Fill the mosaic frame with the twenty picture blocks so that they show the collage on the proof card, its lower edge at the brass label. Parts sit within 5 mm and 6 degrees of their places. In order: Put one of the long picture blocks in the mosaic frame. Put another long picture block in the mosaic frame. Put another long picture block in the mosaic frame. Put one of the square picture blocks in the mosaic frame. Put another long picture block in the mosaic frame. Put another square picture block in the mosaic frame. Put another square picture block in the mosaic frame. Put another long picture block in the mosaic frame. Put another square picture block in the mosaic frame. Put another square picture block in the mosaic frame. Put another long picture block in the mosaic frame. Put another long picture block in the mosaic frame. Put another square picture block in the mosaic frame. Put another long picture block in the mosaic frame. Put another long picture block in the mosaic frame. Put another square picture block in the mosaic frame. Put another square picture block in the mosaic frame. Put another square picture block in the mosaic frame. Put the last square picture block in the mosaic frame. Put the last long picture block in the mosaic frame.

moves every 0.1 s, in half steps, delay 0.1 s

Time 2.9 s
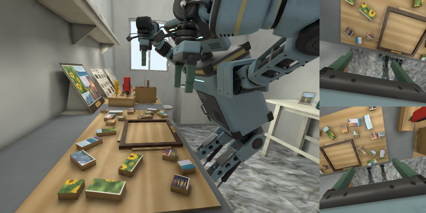C515 R480502467501600500485500599110e508468536 L522521363500600501486499599110e592479334

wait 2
L500500498
L503500497502498500500
L506500493502494500500
L508502492504492501500e515508495
L509504490503492503500e517510496
L509502488505492503500e518518492
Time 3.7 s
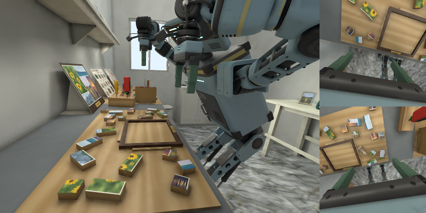C515 R480502467501600500485500599110e508468536 L523521361500600503483497598110e593481333

L511504486506490501500e516520492
L512506484508488502500e521522490
L513508487510488502500e521526490
L513508487510488502500e521530490
L513512489510488502500e519536490
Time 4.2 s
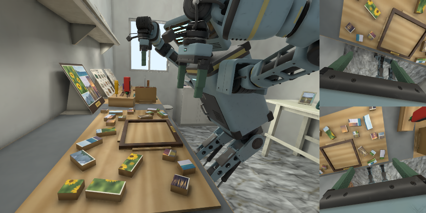C515 R480502467501600500485500599110e508468536 L525522358497600509473490596110e599487331

L510514492512488503500e515540489
L509514496514488501500e513542489
L507516497514488501500e511542490
L503518503514490501500e509548490
L500520508516492502500e498550491
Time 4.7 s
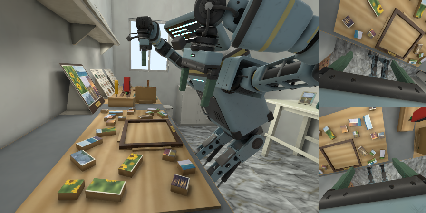C515 R480502467501600500485500599110e508468536 L528526356493598520463479591110e603498328

L497520514516494500500e492550492
L492518519516496500500e485550492
L488516524515498499500e481552495
Re501496502 L487516530515500499500e472548496
L484514535513502499500e466544496
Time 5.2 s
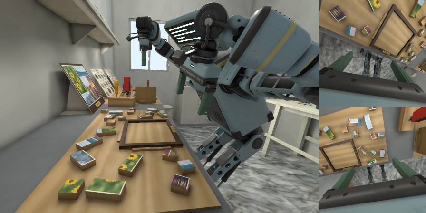C515 R480502467501600500485500599110e508468536 L527531361491594534459466585110e600511326

L480508542513504499500e459540499
L477504546510506500500e452532501
L476502550506508499500e446526504
L475496552505510497500e439520506
L477492554502512499500e436510510
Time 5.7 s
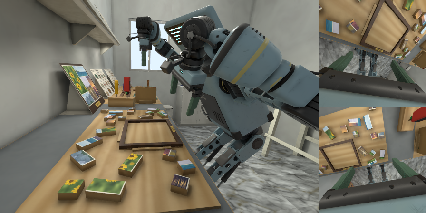C515 R480502467501600500485500599110e508468536 L521533372494590543462458583110e588521326

L479492555500512498500e442504509
L481490555498512500500e440496512
L483486556494512499500e439488514
L485484554492512498500e438478518
L486484552490512500500e440476519
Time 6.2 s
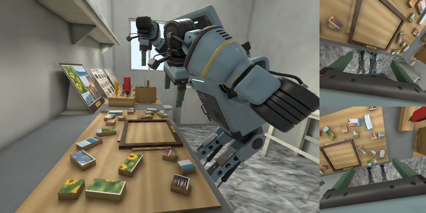C515 R480502467501600500485500599110e508468536 L516530387500591542471460587110e571521329

L489484549487510501500e446474518
L493482546485510501500e447466523
L494480542485508501500e456462521
L495484538483508502500e462458520
L497486532483506502500e464456520
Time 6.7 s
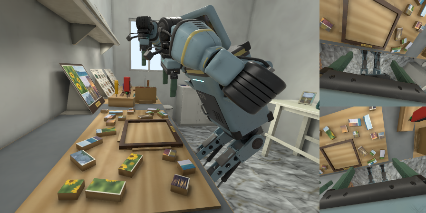C515 R480502467501600500485500599110e508468536 L513525400504595530480471594110e556513335

L497484528483504502500e470456524
L500486527483504502500e472462522
L501488523485504503500e478460522
L500488518485502503500e483462519
L501488515487502503500e485462521
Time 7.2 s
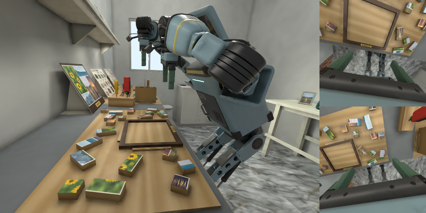C515 R480502467501600500485500599110e508468536 L513522407503599514485487598110e548502341

L501492513487500503500e488472516
L500494510489500504500e493474513
L500492508491500502500e493478513
L501494506494500501500e496482509
L501496502496500501500
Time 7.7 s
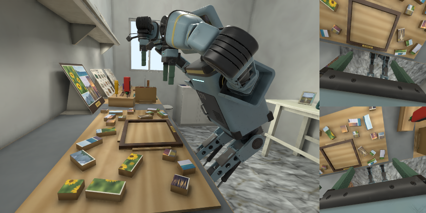C515 R480502467501600500485500599110e508468536 L513519410501600503485497599110e545494345

L500498502496500501500
hold
hold
hold
B500501500
B501504500
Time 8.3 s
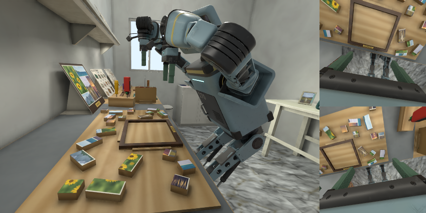C515 R480502467501600500485500599110e508468536 L513519411500600500485500599110e545492346

B502510500
B503516500
B504521500
B505526500
B506530500
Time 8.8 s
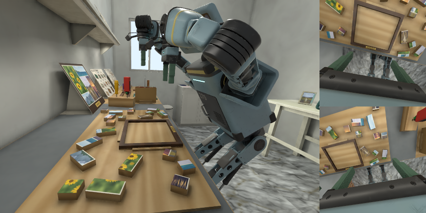C515 R480502461501600500485500599110e508468530 L513519405500600500485500599110e544492340

B507533500
B507535499
B507536499
B508536500
B507535500
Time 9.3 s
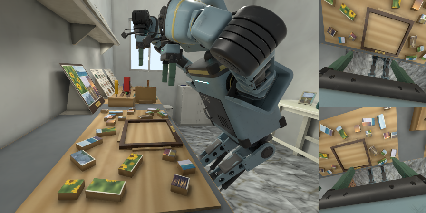C515 R479502443501600500486500599110e507468512 L511519386500600500485500599110e543492322

B507533500
B506530500
B505527500
B504522500
B504517500
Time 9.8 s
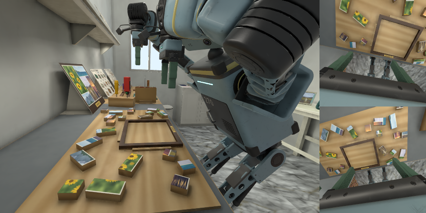C515 R478502425501600500486500599110e506468494 L510519369500600500485500599110e542492304

B503511500
B501505500
hold
hold
hold
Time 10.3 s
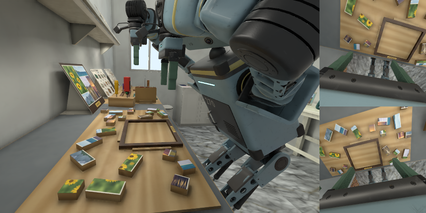C515 R477502420501600500486500599110e505468489 L510519363500600500485500599110e542492299

hold
hold
hold
hold
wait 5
R513512497
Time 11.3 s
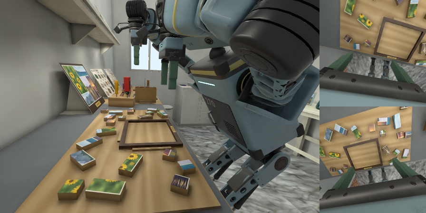C515 R477502420501600500486500599110e505468489 L510519364500600500485500599110e542492299

R530530495
R553558492
R568580489
R566582489e492516519
R556568490e496508509
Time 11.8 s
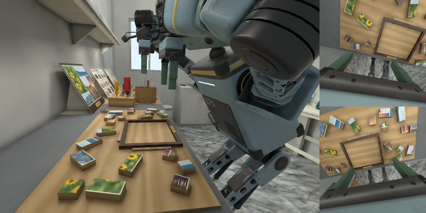C515 R488513419500600500486500599110e504470493 L510519364500600500485500599110e542492299

R538550495
R523534497
R513520499
R507510497
R502504499
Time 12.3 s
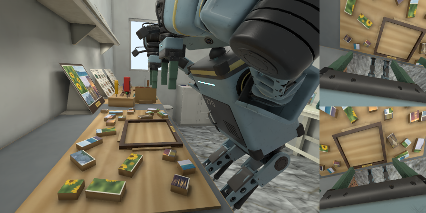C515 R497526417500600500486500599110e503472494 L510519364500600500485500599110e542492299

hold
hold
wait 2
R488504509500516500460e491518510 L481510504500494500460e497494503
R473512520500536500460e487524520 L457524506500484500460e493490513
R453524534498564500460e495518530 L424546511500472500460e473502520
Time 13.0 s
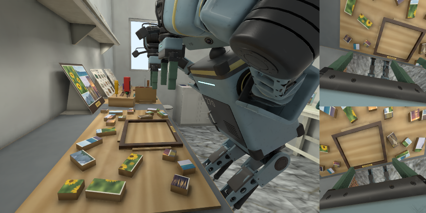C515 R497527418500600500490500599101e502474495 L509520364500600500484500599109e542491299

R438532545500586500465e501508537 L398564513500462500460e455518533
R433538550500596500500e503508538 L385576516500458500472e447526541
R430538551500598500500e502508533 L383578516500458502500e446528547
R430538551500598500500e501510529 L383582516500458502500e444532553
R432540552500598500500e500510525 L383584516500456502500e447536561
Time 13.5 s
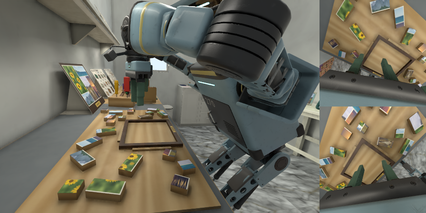C515 R481535429501600500562500579052e501477504 L483536367501600500453501588052e530496308

R430544551500598500500e499514520 L383588516500456500500e445540567
R430542551500598500500e498514516 L388586515500458502500e448542574
R432544552502598500500e497516514 L402578514500464502500e454548571
R432546552501598502500e494518509 L421564512500472502500
R430546551501596502500e493518504 L445546508500480502500
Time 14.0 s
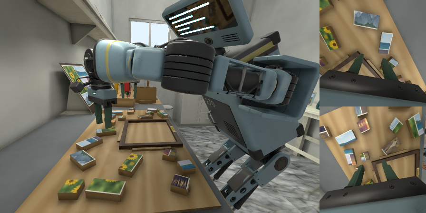C515 R462546443501600500600499499052e501481509 L453558371502600500423501564052e516506327

R430546551500598502500e492518500 L464530504501486502500
R433548550500598502500 L481518504
R435548548500594500500 L491510502500498502500
R443542542500582500500
R453534534501566502500e486536497
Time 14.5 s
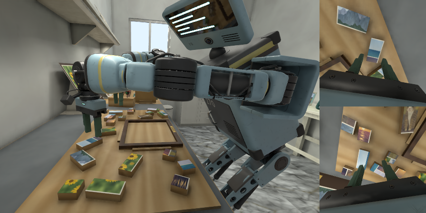C515 R444559456501600500561499421052e498488508 L445566373501600500417501555052e512511336

R468524523501546502500
R480518516500530500500
R490510508500516500500
R495504503
hold
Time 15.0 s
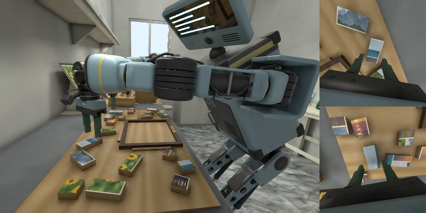C515 R436566462501600500525499403052e496494507 L444566373500600500417500555052e512511336

R500500500500500500500
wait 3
L494512492
L487524487
L489532487
L494530492
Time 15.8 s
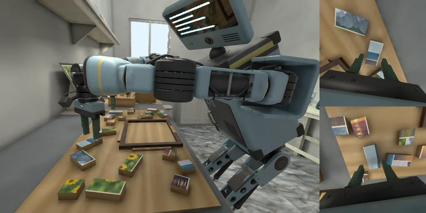C515 R436566462501600500524500403052e496494507 L443568371500600500417500555052e512512336

L497522495500502500500
L499514498
hold
hold
L500500502500500500481
